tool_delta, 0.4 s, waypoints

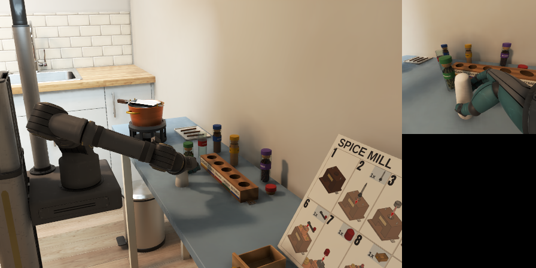R -66 495 1134, -28 66 69, 92 0 38, 40, tips 13 13 104, 17 66 105, 3 65 105. Base. Camera 547, 0 31 95, 100 1 0

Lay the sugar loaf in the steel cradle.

R497500503500500500492t499501500i500492500m500495500 B500500500
